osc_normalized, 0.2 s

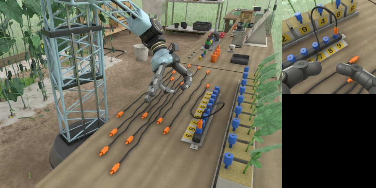R 725 0 121, 73 -14 -67, -23 -97 -5, 27, tips 0 -26 158, 30 125 157, 0 24 160, -30 124 157. Base. Camera 1193 -622 495, -66 60 -45, 67 74 1

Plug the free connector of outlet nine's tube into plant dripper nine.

[-0.082, 0.326, 0.004, 0.106, 0.186, -0.227, 0.65, 0.000, 0.000, 0.000, 0.000, 0.000, 0.000, 0.000, 0.000, 0.000, 0.000, 0.000, 0.000, 0.000, 0.000, 0.000]
